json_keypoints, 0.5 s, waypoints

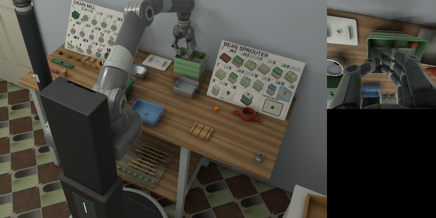R 763 23 155, -5 -8 -100, 12 -99 8, 7, tips 0 -15 175, 30 11 177, 0 15 178, -30 11 177. Base. Camera -669 -621 1282, 63 33 -70, 48 -87 2
{"arm": {"points": [769.1, 33.3, 274.4, 761.0, 36.6, 153.9, 764.3, 10.1, 156.0], "thumb": [0.0, -15.4, 174.9], "index": [30.3, 11.5, 176.9], "middle": [0.0, 14.7, 178.3], "ring": [-30.3, 11.2, 176.9]}, "base": [0.0, 0.0, 0.000]}

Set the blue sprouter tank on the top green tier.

{"arm": {"points": [768.8, 32.5, 310.1, 760.6, 36.3, 189.6, 764.1, 8.8, 191.7], "thumb": [0.0, -16.2, 175.4], "index": [30.3, 14.0, 177.5], "middle": [0.0, 14.6, 177.8], "ring": [-30.3, 14.2, 177.5]}}
